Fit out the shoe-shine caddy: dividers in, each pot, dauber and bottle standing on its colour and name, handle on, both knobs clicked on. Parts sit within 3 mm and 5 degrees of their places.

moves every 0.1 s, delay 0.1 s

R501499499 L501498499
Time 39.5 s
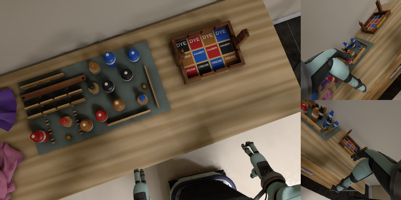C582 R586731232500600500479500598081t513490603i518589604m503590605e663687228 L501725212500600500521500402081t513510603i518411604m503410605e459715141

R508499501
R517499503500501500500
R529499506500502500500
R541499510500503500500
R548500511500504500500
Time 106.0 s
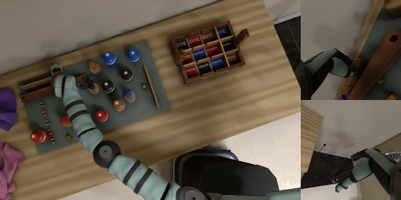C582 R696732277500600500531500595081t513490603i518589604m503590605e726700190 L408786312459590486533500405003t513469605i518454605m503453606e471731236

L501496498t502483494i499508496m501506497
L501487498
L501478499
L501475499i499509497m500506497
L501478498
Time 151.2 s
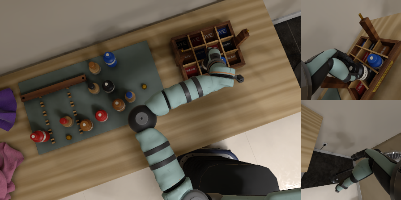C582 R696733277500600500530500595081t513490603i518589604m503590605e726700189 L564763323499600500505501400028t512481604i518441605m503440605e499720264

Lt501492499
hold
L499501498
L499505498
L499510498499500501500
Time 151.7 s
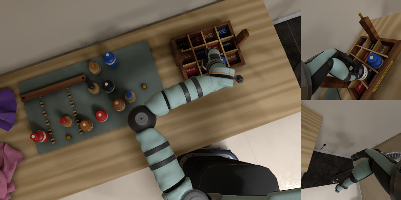C582 R696733277500600500530500595081t513490603i518589604m503590605e726700189 L564765323499600500505501400028t512481605i518441605m503440605e499721263

L499514498
L500517499
L500521499
L499519499
L499513499
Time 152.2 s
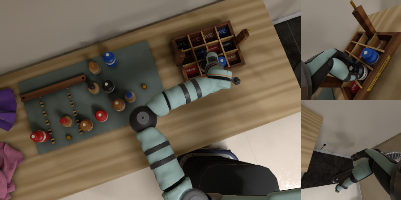C582 R696733277500600500530500595081t513490603i518589604m503590605e726700189 L564775323498600499505499400028t512481605i518441605m503440605e500726264

L499507499t501496499i500502500m500501500
Lt500500499i500501500m500501500
Lt500501500i500499500m500499500
Lt500502500i500498500m500498500
Lt500502500i500497500m500497500
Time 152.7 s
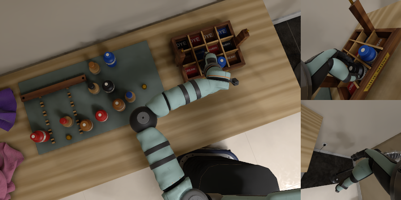C582 R696733277500600500531500595081t513490603i518589604m503590605e726700189 L564777323498600500505500400031t512483604i518439605m503439605e500728263

Lt500503500i500497500m500497500
Lt500507500i500494500m500494500
hold
Lt501504500
hold
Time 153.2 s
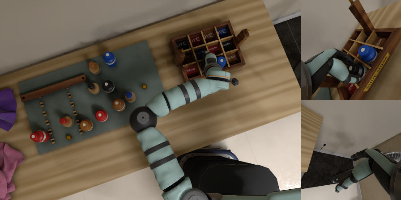C582 R696733277500600500531500595081t513490603i518589604m503590605e726700189 L564777323498600499505500400045t513489604i518433605m503432605e500728263

Li500499500
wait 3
L499488499
L499477499
L499474498
L499474498
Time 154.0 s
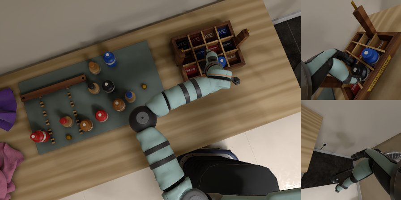C582 R696733277500600500530500595081t513490603i518589604m503590605e726700189 L564770323498600500505500400045t513490604i518432605m503432605e500724263

L499475499
L497476498500498500500t500501500i500499500m500499500
L491470495500495499500
L482465491500492500500
L470471485500490500500
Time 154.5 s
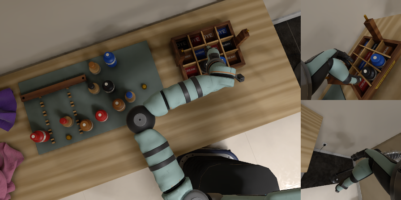C582 R696733277500600500530500595081t513490603i518589604m503590605e726700189 L560755321498600500512500401046t513490604i518431605m503431605e497714262

L460481479500489500500
L453491477500488500500
L450498476500487500500
L450501476499485500500
L451502476499484500500
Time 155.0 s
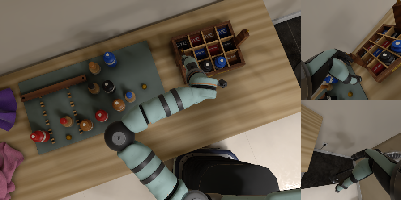C582 R696733277500600500530500595081t513490603i518589604m503590605e726700189 L536751309499600500535500406047t513490604i518431605m503431605e480708247

L451502475500484500500
L450502475500484500500
L450502475499483500500
L451501475499482500500
L451501476500482501500
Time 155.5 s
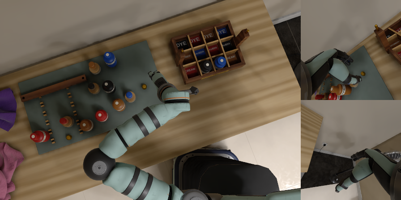C582 R696732277500600500530500595081t513490603i518589604m503590605e726700189 L509752296500600500562500422047t513490604i518431605m503431605e468703227

L451502476500482501500
L451502475499482500500
L451501475499483500500
L451501476500483500500
L451501476500483500500
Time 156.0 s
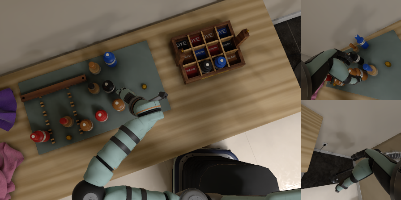C582 R696732277500600500530500595081t513490603i518589604m503590605e726700190 L482753283501600500585500447047t513490604i518431605m503431605e464697206

L451501476500484500500
L452501476500485501500
L452500476500486501500e502495476
L453501476500487500500e503496479
L454505477500488500500e503497483
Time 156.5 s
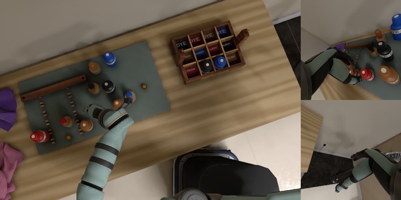C582 R696733277500600500530500595081t513490603i518589604m503590605e726700190 L456755270501600500596499472047t513490604i518431605m503431605e465693191

L458509478500490501500
L469518484500492501500
L481525490500493500500
L491523495500495500500
L497518498
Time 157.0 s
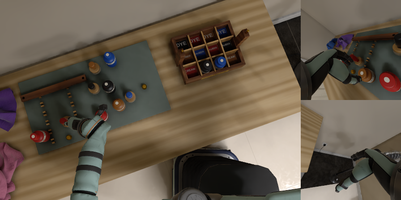C582 R696732277500600500531500595081t513490603i518589604m503590605e726700190 L441765263501600500599499487047t513490604i518431605m503431605e465693190

L500516499
L501515498
L501508499
hold
hold
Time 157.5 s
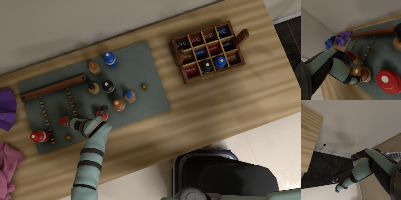C582 R696732277500600500531500595081t513490603i518589604m503590605e726700190 L441772263501600500599499487047t513490604i518431605m503431605e465694192

hold
hold
L501499499
L502499499
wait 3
L501504499500499501500
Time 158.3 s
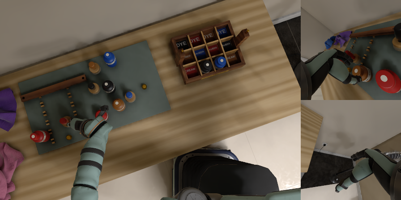C582 R696732277500600500530500595081t513490603i518589604m503590605e726700190 L441772263501600500599499487047t513490604i518431605m503431605e465694192

L501510498t500497500i500503500m500503500
L501513498t500496500m500501500
L501511499t500498500i500502500m500502500
L500506499t500497500i500502500
Lt500493500i500505500m500503500
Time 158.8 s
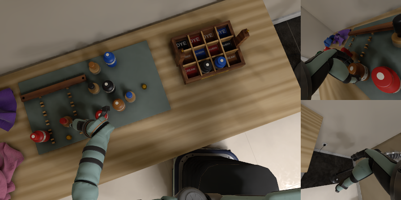C582 R696732277500600500530500595081t513490603i518589604m503590605e726700190 L441778262500600500599500488042t513488604i518434605m503433605e464695195

Lt500498500i500501500m500501500
Lt500499500i500502500m500502500
Lt500496500i500505500m500505500
Lt500496500i500505500
Lt500496500i500505500m500505500
Lt500501500i500499500m500505500
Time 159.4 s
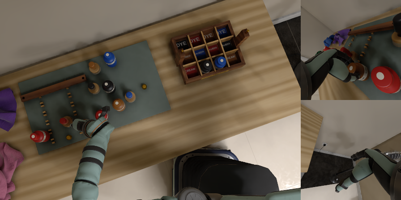C582 R696732277500600500531500595081t513490603i518589604m503590605e726700190 L441778262500600500599500488030t513482605i518440605m503439605e464695195

Li500499500m500505500
Lt500496499i500503499m500500499
Lt500491498i500505499m500500499
L500497499t500493499i500503500m500499500
L500488499t500495500
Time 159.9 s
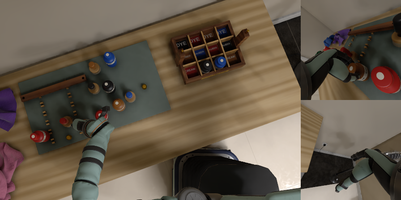C582 R696732277500600500531500595081t513490603i518589604m503590605e726700190 L441778262500600500599500488029t513482604i518441605m503440605e464695195

L501478499i499503500m501502500
L501475499t500495499i499504499m501503499
L500478499i499505499
L500486499t501493499i500505499
Lt501492499
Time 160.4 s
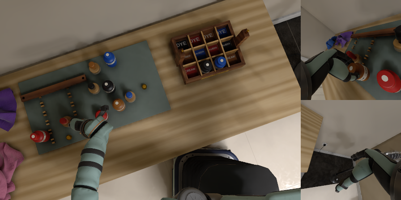C582 R696732277500600500531500595081t513490603i518589604m503590605e726700190 L441768262500600500599500488029t513481604i517441605m504440605e465693191

hold
hold
L500488499m500503499
L500477499
L500476499e500500493
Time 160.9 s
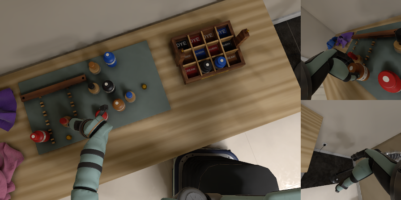C582 R696732277500600500530500595081t513490603i518589604m503590605e726700190 L441765262500600500599500488028t513481605i518441605m504440605e466692189

L501479499
L502475500
L504469503500502500500
L512462510500503500500
L520460518500504500500
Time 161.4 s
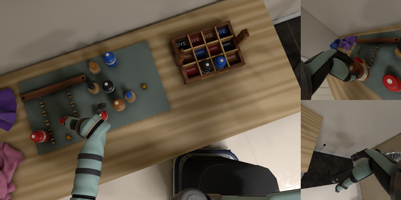C582 R696732277500600500530500595081t513490603i518589604m503590605e726700190 L443750264500600500599500486028t513481605i518441605m504440605e466691187

L528468526500504500500
L535478532500505500500
L538486536500506500500
L539492537500506500500
L539494536500506500500
